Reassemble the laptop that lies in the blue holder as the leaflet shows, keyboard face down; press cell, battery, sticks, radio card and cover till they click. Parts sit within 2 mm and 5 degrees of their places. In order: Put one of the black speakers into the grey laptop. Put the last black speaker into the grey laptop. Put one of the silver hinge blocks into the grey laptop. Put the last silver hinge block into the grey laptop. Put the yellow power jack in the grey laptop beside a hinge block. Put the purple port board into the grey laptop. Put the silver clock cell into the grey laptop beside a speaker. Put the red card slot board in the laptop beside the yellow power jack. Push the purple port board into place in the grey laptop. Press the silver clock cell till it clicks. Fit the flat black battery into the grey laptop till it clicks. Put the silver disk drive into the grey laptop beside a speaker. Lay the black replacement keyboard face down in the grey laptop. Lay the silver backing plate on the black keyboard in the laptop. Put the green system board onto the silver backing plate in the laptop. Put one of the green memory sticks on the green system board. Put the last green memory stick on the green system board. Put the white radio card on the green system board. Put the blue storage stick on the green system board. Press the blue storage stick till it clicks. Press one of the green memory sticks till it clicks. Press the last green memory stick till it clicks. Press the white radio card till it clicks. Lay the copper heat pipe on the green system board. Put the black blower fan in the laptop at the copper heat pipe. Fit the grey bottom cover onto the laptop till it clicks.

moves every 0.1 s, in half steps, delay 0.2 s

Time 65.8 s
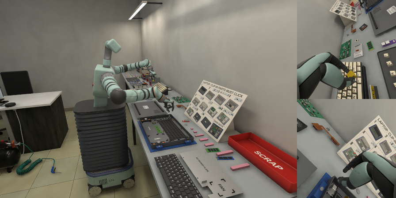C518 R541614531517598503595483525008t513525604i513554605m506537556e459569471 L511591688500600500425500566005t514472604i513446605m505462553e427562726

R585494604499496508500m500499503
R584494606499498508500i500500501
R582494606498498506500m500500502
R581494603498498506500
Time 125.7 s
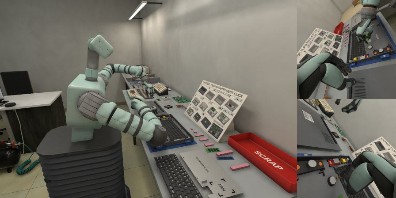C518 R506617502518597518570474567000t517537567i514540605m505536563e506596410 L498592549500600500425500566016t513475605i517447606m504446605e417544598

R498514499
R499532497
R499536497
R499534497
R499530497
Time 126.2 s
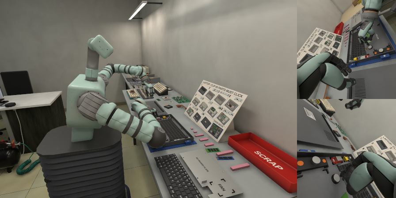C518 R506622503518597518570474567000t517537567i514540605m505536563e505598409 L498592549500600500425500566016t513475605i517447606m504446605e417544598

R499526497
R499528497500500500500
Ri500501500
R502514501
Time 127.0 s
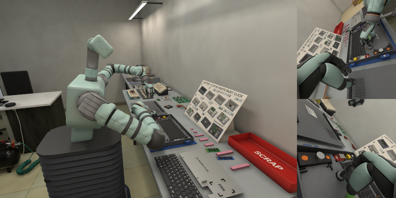C518 R506625503519596519569473567000t517537568i515539604m505536563e504600408 L499592549500600499425500566016t513475605i517447606m504446605e418545598

Ri500501500
R499496497i499500500
Ri499500500
Ri500501501
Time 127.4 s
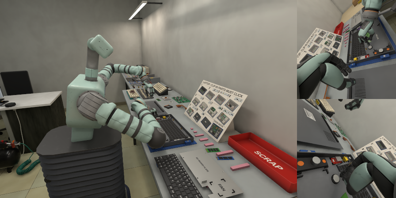C518 R505621503519596519569473567000t517536568i515538604m505536563e505598409 L498592549500600500425500566016t513475605i517447606m504446605e417544598

Ri500502501
R498488495500498500500 L498496506500496500500
R500472489 L501494526500486500500
R506460472497496501500 L507490550500476500500
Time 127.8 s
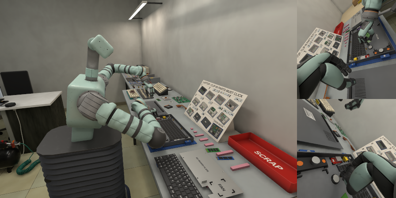C518 R506621503519596518569474567000t517537568i515539604m505536563e505598409 L499592549500600499425500566016t513475605i517447606m504446605e417544598

R516458440496490505500 L512490575500464500500
R527460412493486506500e514442401 L513490595502452501500
R531462396491484507500 L516492606502446501500
R531462388491482507500 L517494615503444499500
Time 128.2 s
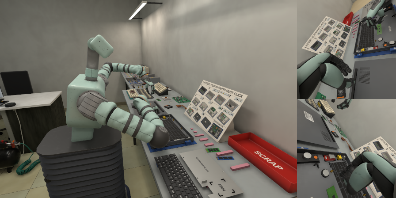C518 R509612491515597517565478573000t517537568i515540605m505536563e508590395 L501591566500600499410500543016t513475605i517447606m504446605e411540598

R531462388491482507500 L516496617503442499500
R531460388489482507500 L516496617500442500500
R534460387489482507500 L518496618502442501500
R534462387489482507500 L518498618503442499500
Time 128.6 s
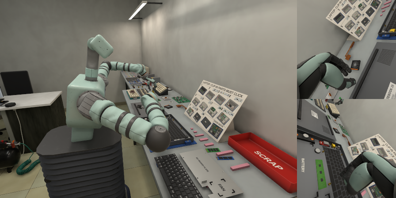C518 R515605469509599512556485581000t517537568i515540605m505536563e505577374 L504590588500600499400500506016t513475605i517447606m504446605e408539597

R534462387491482507500 L518502618503442499500
R533462390491482507500 L517506615503444499500
R528466402492484505500 L514510604503448499500
R525472417492488504500 L512514588504456501500
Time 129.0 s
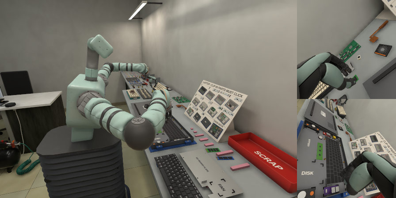C518 R524596441503600504543495590000t517537568i515540605m505536563e487555350 L509591618500600499409500458016t513475605i517447606m504446605e414544598

R519478439494490504500 L510514564504466501500
R510484461497494503500 L507508539503478499500
R503492482 L502502518
R498496493
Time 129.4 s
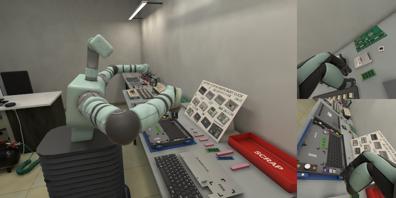C518 R528592428500600501536499593000t517537568i515540605m505536563e479549345 L511594633500600499423499436016t513475605i517447606m504446605e421549599

hold
hold
B500501500
L499498497 B499505498
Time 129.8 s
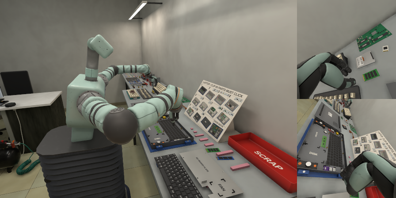C518 R528591427500600500536500593000t517537568i515540605m505536563e479548345 L511594634500600500423500436016t513475605i517447606m504446605e421549599

B498511496
B498517494
B497524492
B496530490
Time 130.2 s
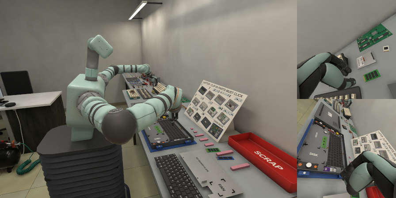C518 R527592428500600501537499593000t517537568i515540605m505536563e477548347 L512594635500600501423500436016t513475605i517447606m504446605e421549601

B495535488
B495541485
B495546483
B494551482
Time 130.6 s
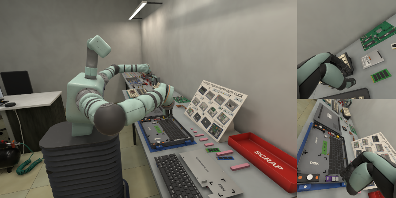C518 R520592438500600501540500592000t517537568i515540605m505536563e469548357 L512594645500600500421500439016t513475605i517447606m504446605e421549612

B493555481
B492559480
B492563478
B492565477
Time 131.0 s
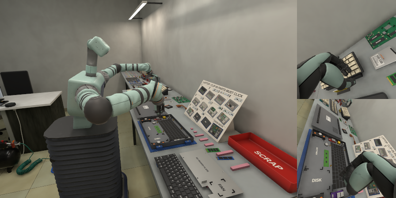C518 R510592456500600501546500589000t517537568i515540605m505536563e452548380 L515594663500600500417500444016t513475605i517447606m504446605e422549638

B492567476
B492569476
B492570476
B492570476
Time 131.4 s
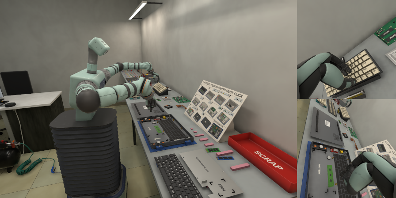C518 R500592474500600501552500585000t517537568i515540605m505536563e439548399 L519594680500600500413500450016t513475605i517447606m504446605e424549658

B492571475
B492570475
B492568476
B492566477
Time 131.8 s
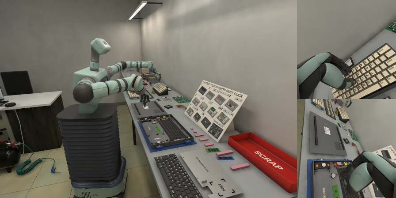C518 R490592497500600500558500581000t517537568i515540605m505536563e424548426 L525595701500600500410500457016t513475605i517447606m504446605e429549686

B492564478
B492561479
B493558479
B494554481
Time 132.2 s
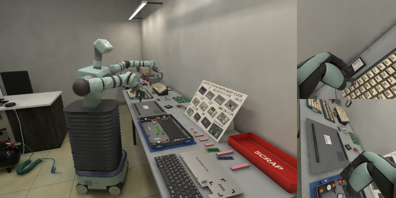C518 R482592521500600500565500576000t517537568i515540605m505536563e409548459 L533595722500600500407500464016t513475605i517447606m504446605e436549718

B494549483
B494544485
B495539486
B496533488
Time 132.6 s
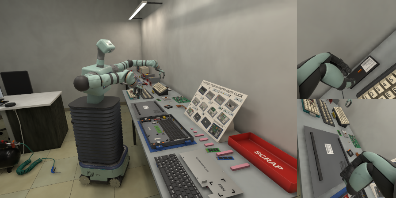C518 R478592536500600500568500573000t517537568i515540605m505536563e402548476 L538595734500600500405500469016t513475605i517447606m504446605e441549733

B497528490
B497522492
B498515495
B499508497
